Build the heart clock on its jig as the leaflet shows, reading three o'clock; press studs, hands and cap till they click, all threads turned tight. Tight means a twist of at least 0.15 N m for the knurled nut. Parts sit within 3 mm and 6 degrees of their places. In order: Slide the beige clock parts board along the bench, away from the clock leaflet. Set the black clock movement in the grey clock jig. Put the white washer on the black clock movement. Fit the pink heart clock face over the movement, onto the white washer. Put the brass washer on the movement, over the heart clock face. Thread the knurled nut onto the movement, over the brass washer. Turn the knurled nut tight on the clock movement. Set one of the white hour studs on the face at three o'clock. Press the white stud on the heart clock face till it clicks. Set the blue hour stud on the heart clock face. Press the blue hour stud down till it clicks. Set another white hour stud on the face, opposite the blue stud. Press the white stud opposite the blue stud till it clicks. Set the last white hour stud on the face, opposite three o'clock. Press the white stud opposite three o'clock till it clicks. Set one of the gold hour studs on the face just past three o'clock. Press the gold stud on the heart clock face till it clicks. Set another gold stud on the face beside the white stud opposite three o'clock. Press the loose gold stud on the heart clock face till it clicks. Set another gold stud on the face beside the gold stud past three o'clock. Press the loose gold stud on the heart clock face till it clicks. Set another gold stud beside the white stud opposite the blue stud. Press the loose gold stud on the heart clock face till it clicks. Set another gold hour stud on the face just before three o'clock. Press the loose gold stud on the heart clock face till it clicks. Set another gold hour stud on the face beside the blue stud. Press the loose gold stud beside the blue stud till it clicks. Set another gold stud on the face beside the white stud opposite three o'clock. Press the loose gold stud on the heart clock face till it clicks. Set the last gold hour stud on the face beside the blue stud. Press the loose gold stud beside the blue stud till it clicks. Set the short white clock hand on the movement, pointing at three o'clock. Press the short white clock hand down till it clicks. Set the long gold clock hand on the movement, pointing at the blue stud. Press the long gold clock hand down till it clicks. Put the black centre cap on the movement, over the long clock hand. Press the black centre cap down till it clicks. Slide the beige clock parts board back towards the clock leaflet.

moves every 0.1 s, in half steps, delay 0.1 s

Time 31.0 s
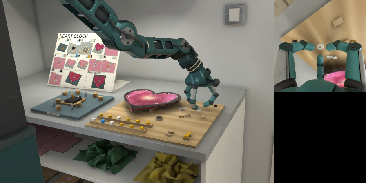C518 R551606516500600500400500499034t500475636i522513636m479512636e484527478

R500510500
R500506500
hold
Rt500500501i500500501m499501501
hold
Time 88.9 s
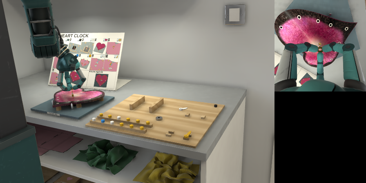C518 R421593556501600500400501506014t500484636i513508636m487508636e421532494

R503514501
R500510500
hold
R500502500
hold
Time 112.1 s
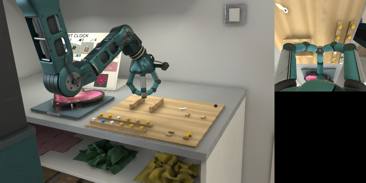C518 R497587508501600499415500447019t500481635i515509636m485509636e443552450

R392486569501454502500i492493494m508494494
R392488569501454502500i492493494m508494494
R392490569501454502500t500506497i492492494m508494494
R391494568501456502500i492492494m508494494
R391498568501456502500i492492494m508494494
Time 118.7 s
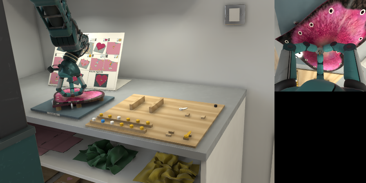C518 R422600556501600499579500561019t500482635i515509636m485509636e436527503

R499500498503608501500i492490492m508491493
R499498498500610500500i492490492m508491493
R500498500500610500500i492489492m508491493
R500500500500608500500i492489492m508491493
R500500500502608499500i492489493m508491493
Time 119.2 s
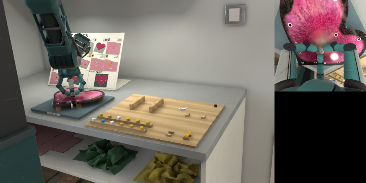C518 R422600556501600499593499463019t500482635i515509636m485509636e437542484

R498500501502610499500i492489493m508491493
R498498501503592501500i492489492m507491493
R498498501503556501500i492489492m507491493
R499498503500526500500t500509495i492489492m507491493
R499498503500508500500i492489492m507491493
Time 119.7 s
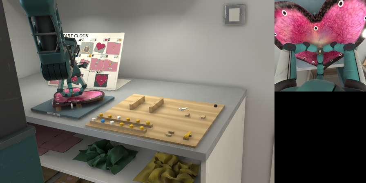C518 R421600556500600500533500406019t500482635i515509636m485509636e433546473

Ri492489492m507491493
Rt500508495i492489492m507491493
Ri492489492m507491493
Rt500504497i495494496m504495496
R500500500500498500500t500501500i499499500m501499500
R500500500500494500500t500499500i501500500m499500500
R500500500498490501500t500498500i502501500m499501500
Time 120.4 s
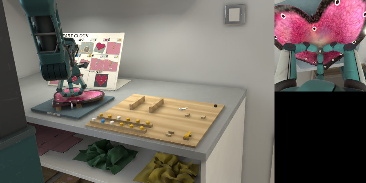C518 R421600556500600500530500405020t500481636i515509636m485509636e433546473

R500500500498470501500t500498499m498501499
R502500499500432500500t500497500i502501500m498501500
R502500499500404500500t500498500m498501500
R500500500498394501500
R501500502500390500500i501501500
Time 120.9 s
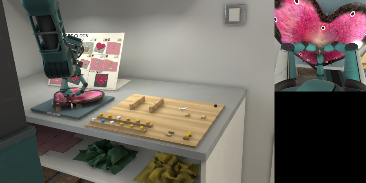C518 R421600556500600500570500428026t500478636i518510637m482510636e435545477

R501498502500390500500
R499498503500388500500i501501500
R499500503500390500500t500500501m499501501
R500500500498390501500
R500498500498390501500
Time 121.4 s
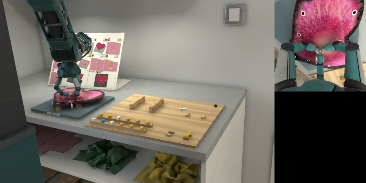C518 R421600556501600501597499525028t500477636i519511637m481511636e437535494

R498498501500390500500
R497498499502390499500
R499498498502390499500
R499500498502390499500
R499500498502390499500
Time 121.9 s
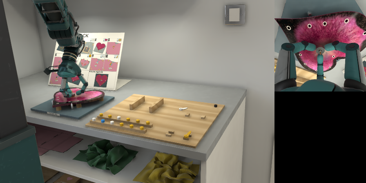C518 R421599556500600501527499596029t500477637i519511637m480511637e431518510

R499500498499390498500
R500500500496390498500
R498500501496388498500
R499500498499390498500
R501500497502390499500
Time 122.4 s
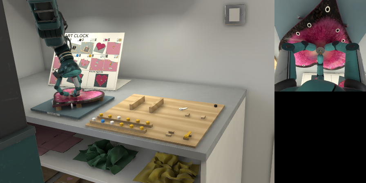C518 R421599556500600500429500571029t500477637i519511637m480511637e422520508

R501502497500390500500
R501502497500390500500
R501500497500390500500
R499500498502390499500
R500500500502390499500
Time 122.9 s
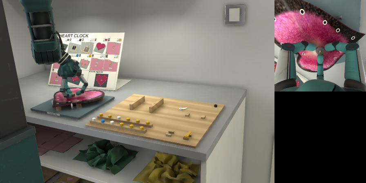C518 R421599556499600499403499474029t500477637i519511637m480511637e423538488

R502502499500390500500
R502502499500390500500
R502500499500394500500
R503500501501408502500
R501500502503448501500
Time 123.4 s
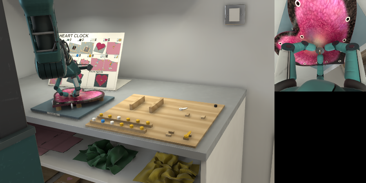C518 R421600556500600499473499404029t500477637i519511637m480511637e430546475

hold
hold
hold
hold
hold
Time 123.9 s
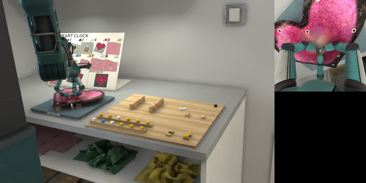C518 R421600556500600500496500400029t500477637i519511637m480511637e431546473

R502500499
hold
R501500497
hold
R500500500
Rt500501500i499499500m501499500
Rt500505500i495497500m505497500
R500500500500502500500t500505500
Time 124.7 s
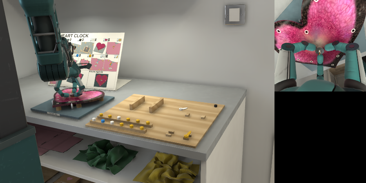C518 R421600555500600500495500400028t500478637i519511637m480511637e431547473

R500500500500506500500t500505500i495497500m505497500
R500500500498512501500t500500499i499499499m501499499
R501502497498540501500t500503497i495497496m506497496
R499502498500580500500t500507494i490494492m510494492
R498500501499602498500t500509494i488493492m512493491
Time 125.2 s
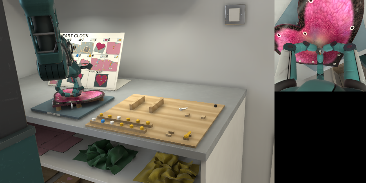C518 R421600555499600500480499402021t500480637i515509636m484509637e430546474

R498498501499608498500i490494493
R499498503502610499500
R499498503502610499500
R499498503500610500500
R499498503500608500500
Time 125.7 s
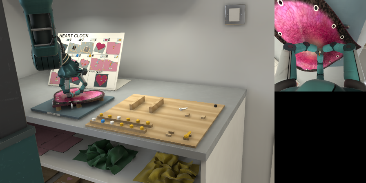C518 R421600555500600500406500465019t500482636i514508635m485509636e423539486

R501498502500608500500
R501498502500608500500
R501498502500610500500
R501498502501610502500
R501498502502610503500
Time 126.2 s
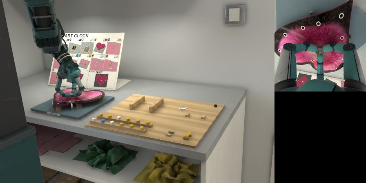C518 R421600556501600500421500562019t500482636i514508635m485509636e421523505

R502498499503612505500
R502498499502612503500
R502498499499610503500
R502498499497610502500
R502498499498610504500
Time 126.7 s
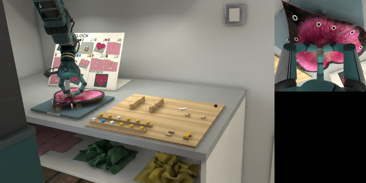C518 R421600556501600502513498599019t500482636i514508636m485509636e429516511

R502498499499610503500
R502498499501610502500
R500498500502612503500
R500498500502612503500
R500498500503612501500
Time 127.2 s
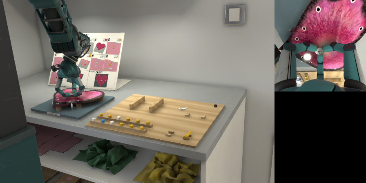C518 R421600556501600499592499539019t500482636i514508636m485509636e437532498

R500498500503612501500
R499498498504612502500
R497498499504610502500t500507496m512492491
R498498501503610501500
R498498501503610501500
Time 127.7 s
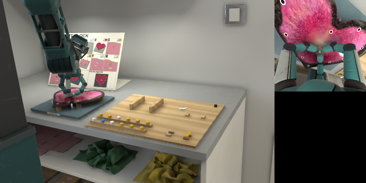C518 R422600555501600498580498440019t500482636i514508636m485509636e436544480

R497498502504582500500
R497496502504544500500
R499496503503520501500
hold
Rm511492491
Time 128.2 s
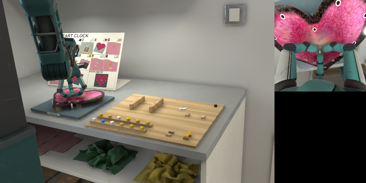C518 R421600555500600499531499405019t500482636i514508636m485509636e433546473

Rm511492491
Rm511492491
Rm511492491
Rt500505497i493496495m508494494
R500498500500498500500t500501499i498499499m502499499
R499498498500496500500t500499500i501500500m499500500
R499498498500492500500t500498500i501501500m499501500
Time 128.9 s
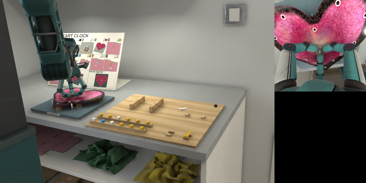C518 R421600556500600500531500405020t500481636i515509636m484509637e433546473

R499500498500476500500t500498500i502501500m499501500
R500500500498440501500t500498499i502501499m498501499
R502500499498410501500t500497499i502501499
R503500501500396500500t500498500i502501500m498501500
R501500502500390500500
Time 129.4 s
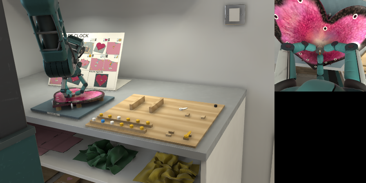C518 R421600555500600499574499433026t500477635i518510635m482511636e435545477

R501498502501390502500t500500501i502501501
R501498502501390502500
R501498502500390500500
R498498501500390500500
R498500501500390500500
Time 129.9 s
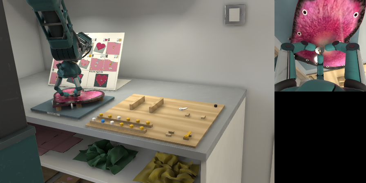C518 R422600556500600500598500521029t500477637i520511636m481511636e437535493

R500500500500390500500
R500498500500390500500
R497498499499390498500
R496498498502390499500
R498500497502390499500
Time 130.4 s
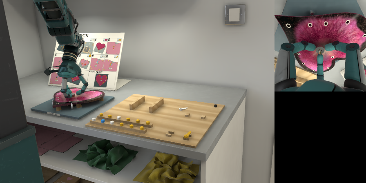C518 R422600556500600501531499595029t500477637i520511636m481511636e431517511

R501502497499390498500
R500498500497388499500
R499500498497390499500
R499502498499390498500
R499502498501390497500
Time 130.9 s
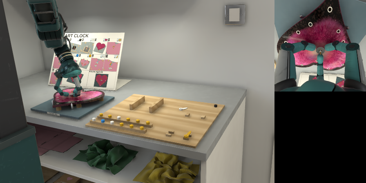C518 R421599556499600500433499574029t500477637i520511636m481511636e423520508

R501500497502390499500
R501500497500390500500
R501502497500390500500
R501502497500390500500
R502500499500390500500
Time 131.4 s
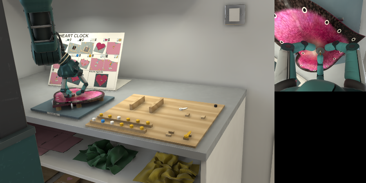C518 R421600556500600499405499469029t500477637i520511636m481511636e423537489

R502500499502390499500
R500502500503390501500
R502502499501392502500
R502500499500402500500
R501500502502440499500
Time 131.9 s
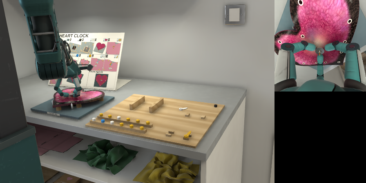C518 R421600555500600499478499402029t500477637i520511636m481511636e429546474

R501500502
R502500499500496500500
hold
hold
R500500500500504500500t500503500i498499500m502499500
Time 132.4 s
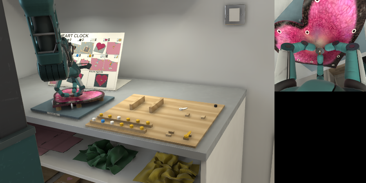C518 R421600556500600500496500400029t500477637i520511636m481511636e431547473

R500500500498506501500t500506500i496498500m504498500
R500500500498508501500
R500500500500516500500t500504500i496498500m504498500
R499502498500552500500t500498500i496498500m500500499
R501502497500590500500t500501499i498499499m502499499
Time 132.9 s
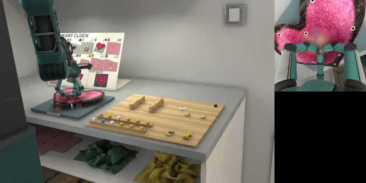C518 R421600556500600500483500401021t500481637i516509637m483510637e431546473

R500502500499606498500t500505496i494497495m507496495
R499500503500608500500t500510494i491495493m511493493
R499498503500608500500t500510494i490494493m512493492
R501498502500610500500i490494493
R500498500499610498500
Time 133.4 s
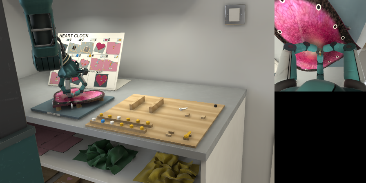C518 R421600555499600500408499460019t500482636i515509636m484509636e425541483

R500498500499610498500
R500498500500610500500m511493493
R501498502500608500500
R501498502500608500500
R502498499500608500500
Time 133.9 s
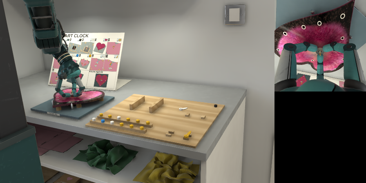C518 R421600556500600500419499559019t500482636i515509636m485509636e422526502

R502498499501608502500
R502498499504610502500
R502498499501610502500
R501498497497610502500
R502498499496610500500
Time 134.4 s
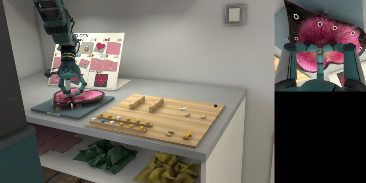C518 R421600556500600502510498599019t500482636i515509636m485509636e428516512

R500500500498608501500
R500500500500608500500
R501498497501608502500
R501498497501610502500
R501500497500610500500
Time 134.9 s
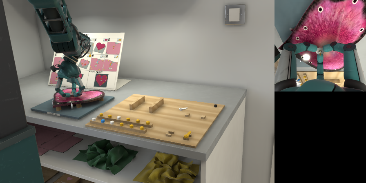C518 R421600556500600500591500542019t500482636i515509636m485509636e436530500

R500500500500608500500i490493492m510493492
R501498497500608500500i490493492m510492492
R501498497501608502500i490493492m510492492
R499500498500610500500i490493492m510492492
R500500500500610500500i490493492m510492492
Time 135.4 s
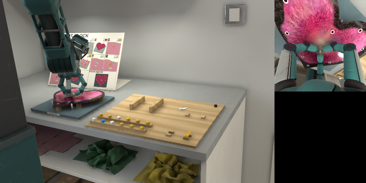C518 R421600555500600499582500443019t500482636i515509636m485509636e437543481

R500498500502602499500i490493492m510492492
R500498500502570499500i490493492m510492492
R498498501503536501500i490493492m510492492
Rt500507496i492494494m508493494
R500498500500504500500t500505496i494495495m507494495
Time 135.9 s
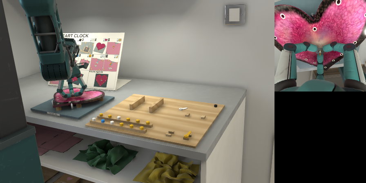C518 R421600556500600500530500405019t500482636i515509636m485509636e433547473

Ri494495495m507494495
Ri494495495m507494495
Ri493494495m506494495
Rt500506497i494494495m506494495
Ri494494495m506494495
R500496500i494494495m506494495
Ri494494495m506494495
Rt500506496i494494495m506494495
Ri494494495m506494495
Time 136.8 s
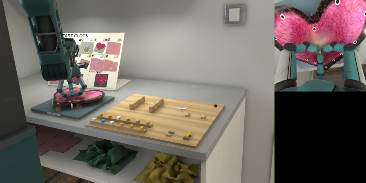C518 R421600556500600500530500405019t500482636i515509636m485509636e433547473

Ri494494495m506494495
R500498500500498500500t500503498i497497498m503497498
Rt500500501i499500500m501500500
R500498500500494500500t500499500i501500500m499500500
R500498500500490500500t500498500i501501500m499501500
R501500497500468500500t500498499i502501499m498501499
R501500497499430498500t500497499i502501499m498501499
